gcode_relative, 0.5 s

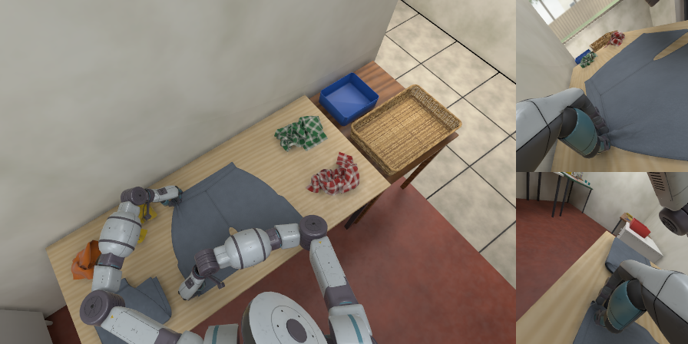R 347 352 21, 0 0 -100, -50 86 0, 10, tips 20 40 153, 29 70 155, 6 71 155. L 772 453 23, 4 -5 -100, -50 86 -6, 6, tips 22 -41 154, 30 -67 155, 6 -68 155. Base. Camera 183 36 1500, 43 0 -90, -8 -100 -4

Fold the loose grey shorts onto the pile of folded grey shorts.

T1 G91 G1 X1.2 Y-0.8 Z0.1 A0.0 B0.0 C0.0 S0.0
T1 M100 (thumb) 0.5 0.9 0.3
T1 M100 (index) 0.0 -7.1 -0.2
T1 M100 (middle) 0.0 -8.0 0.6
T2 G91 G1 X1.0 Y-0.3 Z0.6 A0.2 B0.5 C0.0 S0.0
T2 M100 (thumb) 4.0 -32.9 -14.1
T2 M100 (index) -0.8 22.2 -9.7
T2 M100 (middle) 0.8 10.9 -5.7
